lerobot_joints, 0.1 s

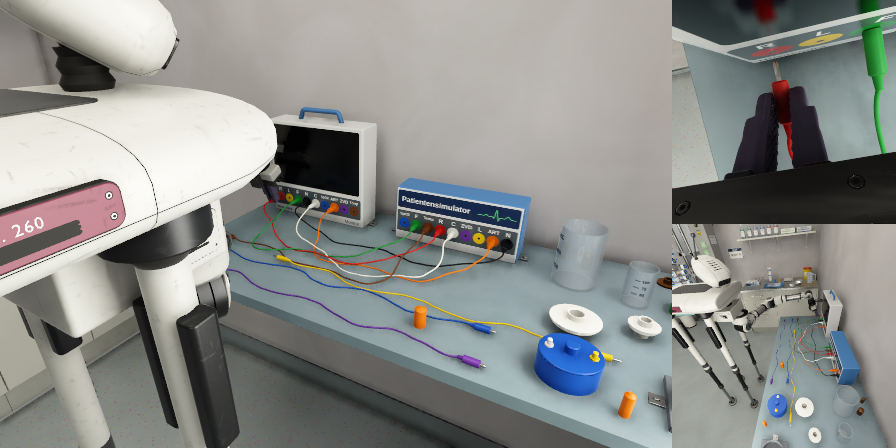R joints -68 95 84 70 -92 -74 -3, 853 339 60, 40 0 -92, 0 -100 0, 11. Torso joints 550. Base. Camera -103 -472 535, 77 47 -42, 51 -86 -2
{"j1.pos": -68.1, "j2.pos": 95.1, "j3.pos": 83.9, "j4.pos": 70.2, "j5.pos": -91.6, "j6.pos": -74.2, "j7.pos": -2.7, "grip.pos": 10, "t1.pos": 550.0, "forward.pos": 0.0, "left.pos": 0.0, "turn_left.pos": 0.0}

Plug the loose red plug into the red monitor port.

{"j1.pos": -67.6, "j2.pos": 94.8, "j3.pos": 83.7, "j4.pos": 69.5, "j5.pos": -91.2, "j6.pos": -73.6, "j7.pos": -1.8, "grip.pos": 0, "t1.pos": 550.0, "forward.pos": 0.2, "left.pos": 0.0, "turn_left.pos": 0.0}
